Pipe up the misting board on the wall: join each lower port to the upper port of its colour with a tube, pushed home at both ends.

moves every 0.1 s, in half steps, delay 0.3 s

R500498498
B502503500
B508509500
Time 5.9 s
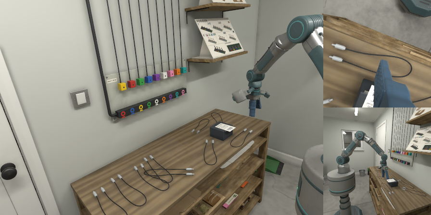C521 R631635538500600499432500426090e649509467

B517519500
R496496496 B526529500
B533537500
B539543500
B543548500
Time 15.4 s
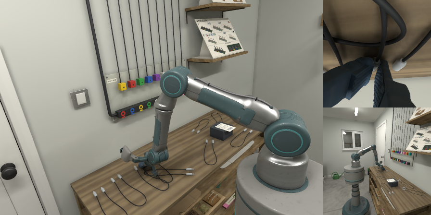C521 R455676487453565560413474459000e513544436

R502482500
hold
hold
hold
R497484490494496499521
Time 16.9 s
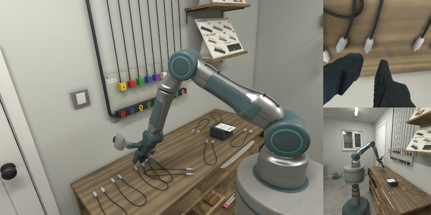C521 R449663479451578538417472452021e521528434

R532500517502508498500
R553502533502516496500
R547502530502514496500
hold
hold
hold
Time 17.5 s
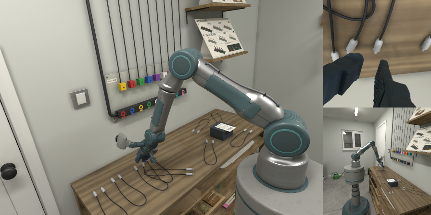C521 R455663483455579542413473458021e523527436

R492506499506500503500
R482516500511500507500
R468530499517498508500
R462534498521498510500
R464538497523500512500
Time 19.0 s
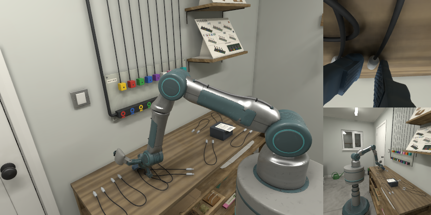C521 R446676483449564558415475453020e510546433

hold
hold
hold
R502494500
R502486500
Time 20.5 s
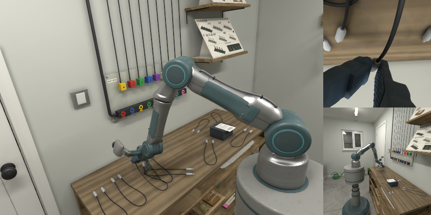C521 R446662481449564557415474453009e516534430

R504494498500498500500
R507478491496496500500
R510460481490494501500
R515438470486490499500
R517424464484486498500
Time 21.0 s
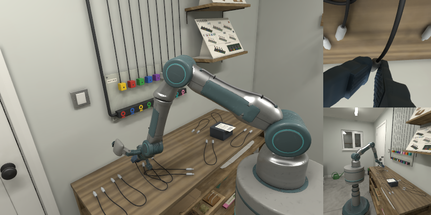C521 R447661481448565556416474452009e517532430

R517414464486486497500
R515410466486486499500
R513408471488488501500
R512408475490488501500
R510414479492488499500
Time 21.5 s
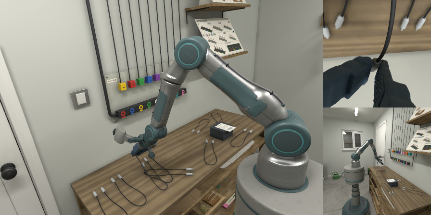C521 R450643472444571542421469447009e531514426

R508418483494488499500
R505422487496490498500
R503420490498490498500
R503420490500492496500
R503420492502492496500
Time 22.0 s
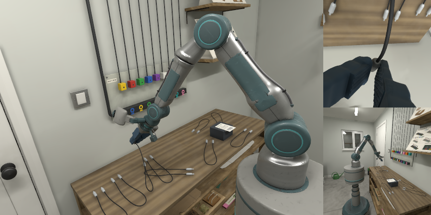C521 R452622467441574532426466442009e546501420

R503420494502492498500
R502420496504494498500
R500420496504494498500
R500422496506494497500
R500420498508496497500
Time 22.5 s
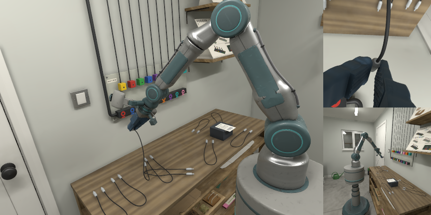C521 R453602466441575528430468436009e558493415

R502420498510496495500
R500418498510496495500
R500420498510498497500
R502422500510498497500
R502420500512500497500
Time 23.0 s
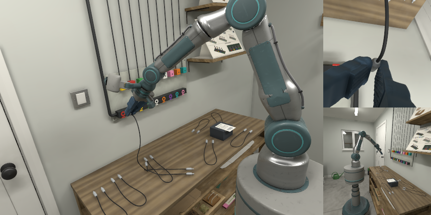C521 R452582465442576531431476431009e567489410

R502420500512500495500
R502420500512502495500
R502420502512502497500
R502420502514502499500
R502420500514504499500
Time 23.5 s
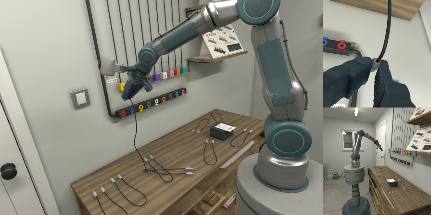C521 R452562465445574538431485429009e572487406

R502420500514506497500
R502420500514506497500
R500422500514506499500
R502436502512506501500
R502454502510506501500
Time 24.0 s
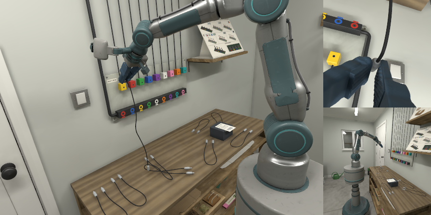C521 R452543466449571549428496431009e574487404

R504474502
hold
R504496500
hold
hold
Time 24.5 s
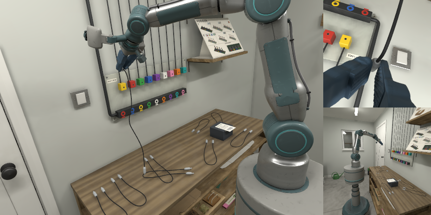C521 R451533466451567556425500434009e575487403

hold
R504498500
hold
hold
hold
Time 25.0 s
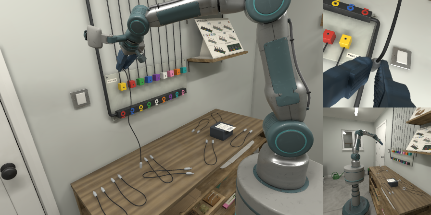C521 R451533466451567555425500433009e575487403

hold
hold
hold
hold
hold
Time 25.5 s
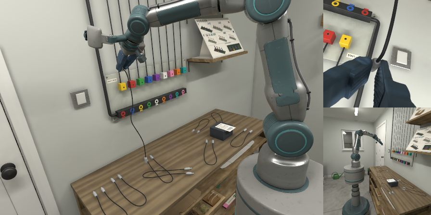C521 R451533466451567555425500433009e575487403

hold
hold
hold
hold
hold
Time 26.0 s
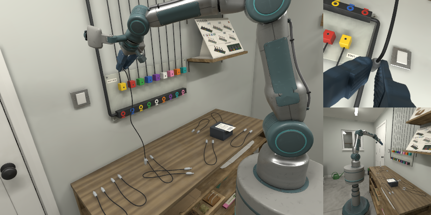C521 R451533466451567555425500433009e575487403

hold
hold
hold
hold
hold
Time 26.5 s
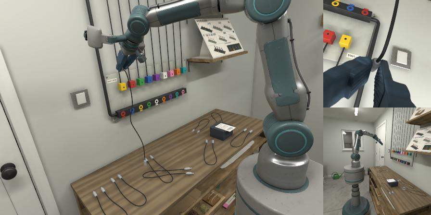C521 R451533466451567555425500433009e575487403

hold
hold
hold
hold
hold
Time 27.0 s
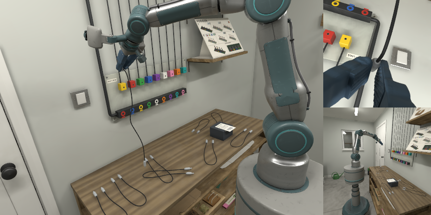C521 R451533466451567555425500433009e575487403

hold
hold
hold
hold
hold
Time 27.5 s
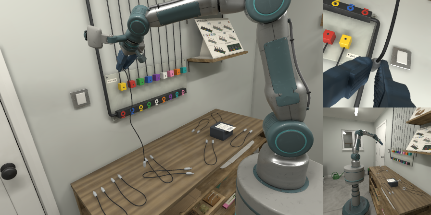C521 R451533466451567555425500433009e575487403

hold
hold
hold
hold
hold
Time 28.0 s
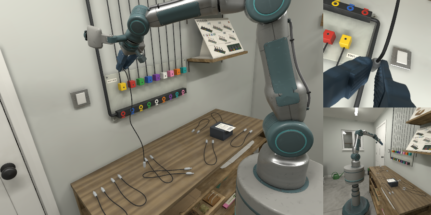C521 R451533466451567555425500433009e575487403

hold
hold
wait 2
R522482496500504500500
R546468494498510498500
R571450491498514496500
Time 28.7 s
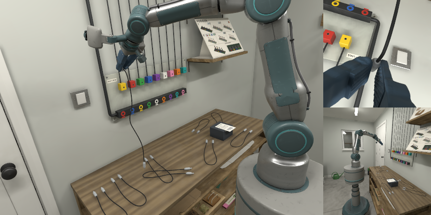C521 R451533466451567555425500433009e575487403

R588442492496518496500
R596440497496520496500
R600444500496520496500
R603448506495522494500
R605452510495522494500
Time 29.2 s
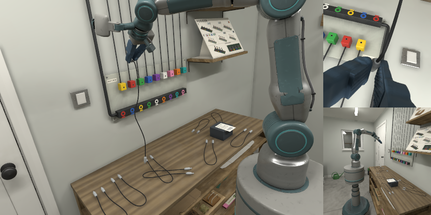C521 R468522464459569559418500443009e586485399

R606456516495524494500
R606460518495524494500
R606462520497524494500
R605464522497522494500
R586472520498518496500
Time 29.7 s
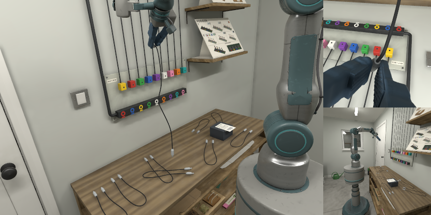C521 R494510467473573563408501460009e598484395

R562480514498512496500
R533490507
hold
R504498498500502500500
hold
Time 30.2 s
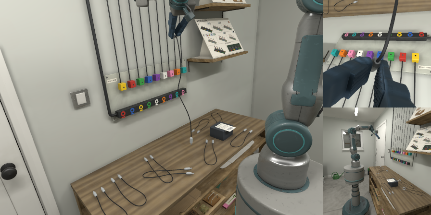C521 R512504472483575564404503471009e605484392

hold
hold
hold
hold
hold
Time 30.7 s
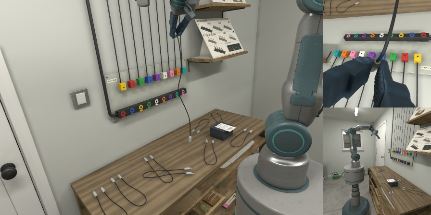C521 R512504471484575564404503472009e605484392

hold
hold
hold
hold
hold
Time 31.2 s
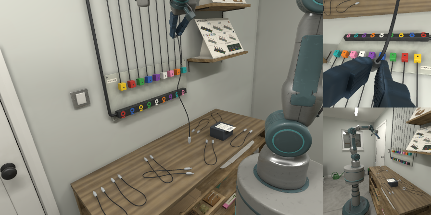C521 R512504471484575564404503472009e605484392

hold
hold
hold
hold
hold
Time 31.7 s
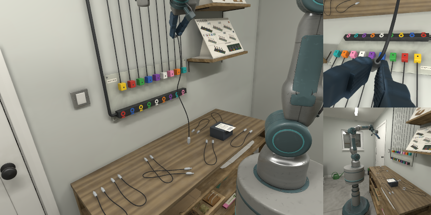C521 R512504471484575564404503472009e605484392

hold
hold
hold
hold
hold
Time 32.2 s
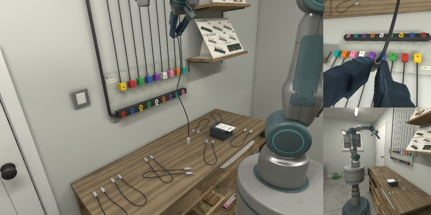C521 R512504471484575564404503472009e605484392

hold
hold
hold
R504500500
R509516511500496500500
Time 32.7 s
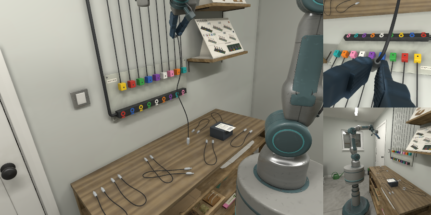C521 R512504471484575564404503472009e605484392

R517534529502494502500
R527554548502490502500
R534568559502488502500
R536576563502486502500
R536576563502486502500
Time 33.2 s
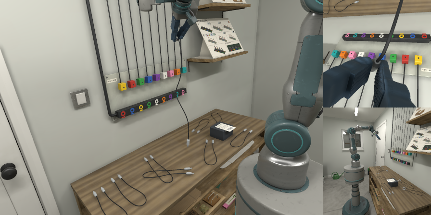C521 R515511477481574564405503468009e607485390

R536576565502486502500
R534576565502488502500
R533578567502488502500
R531576567502486502500
R527574568502484502500
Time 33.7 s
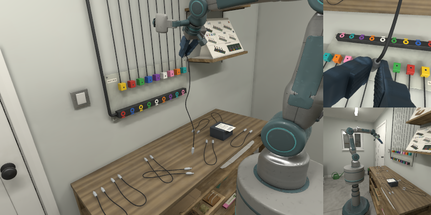C521 R523531494471573562410501457009e607485385

R522568566504484502500
R516564567504488502500
R509558567502490502500
R498550566502490500500
R490542565502490500500
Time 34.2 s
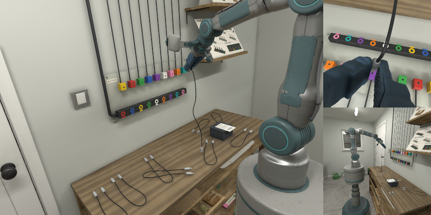C521 R529550511462571559416500445009e599484392

R484536562502492500500
R478530560502492502500
R475524557502492502500
R475520555502492502500
R477516550502492502500
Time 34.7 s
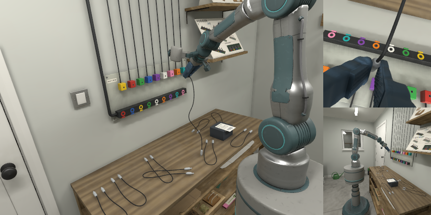C521 R526562529457571556421501439009e590485410

R477514548502494502500
R478514546502494502500
R480514544502492502500
R482512544502492502500
R484510542502494502500
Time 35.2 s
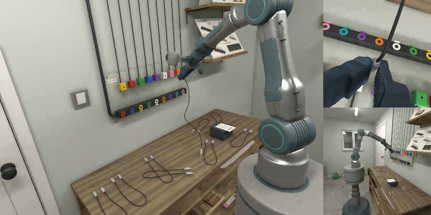C521 R519567542453570554425500434009e585489425

R484510538500494500500
R485510536500494500500
R487508533502494502500
R487508533502494502500
R487508531
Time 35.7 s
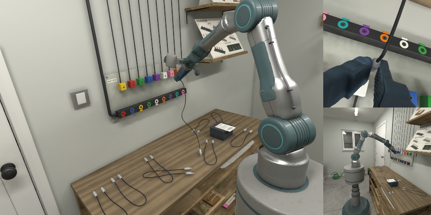C521 R515571554449570551429500429009e581494437

R487508531502496500500
R489506527502496502500
R490504525502496502500
R495502515
hold
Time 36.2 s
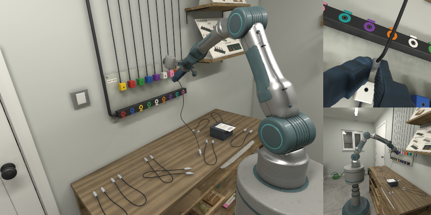C521 R512574563446569549433500426009e578499446

R500496496
hold
hold
hold
R492486497
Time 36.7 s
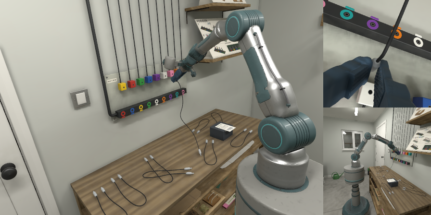C521 R511574565445568549433500426009e578500448

R482476500
R468464501500498498500
R462462506
R467470511
R475484512
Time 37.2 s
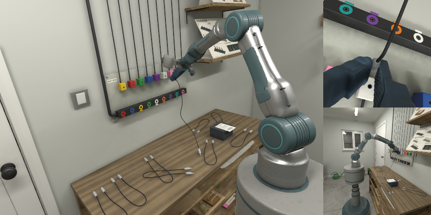C521 R507571566446568548434500425009e576501448

R479492516500500502500
R481496516
R485496513
R487496513
hold
